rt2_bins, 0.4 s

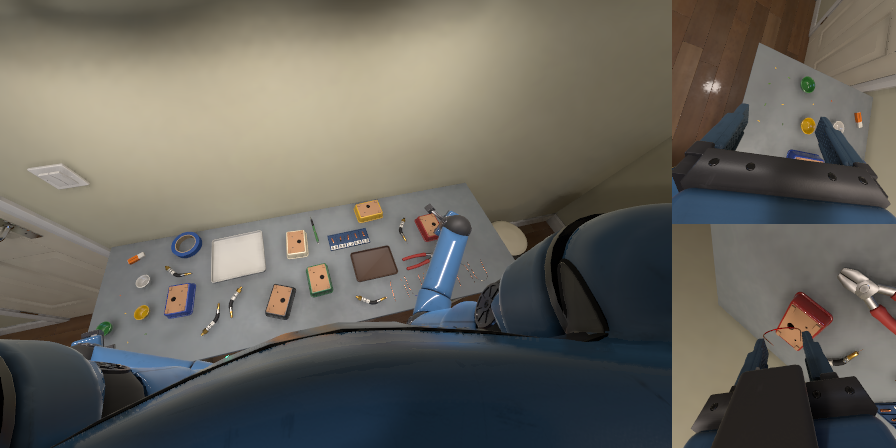R 461 -508 120, 45 -35 -82, -54 62 -57, 50. L 231 629 174, 19 54 -82, 95 9 29, 94. Base. Head -11 60. Camera 97 -13 910, 49 -10 -87, -19 -98 0

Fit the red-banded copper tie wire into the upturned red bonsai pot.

0 131 130 131 119 136 140 119 128 128 128 128 128 128 0 128 128 128 128 128
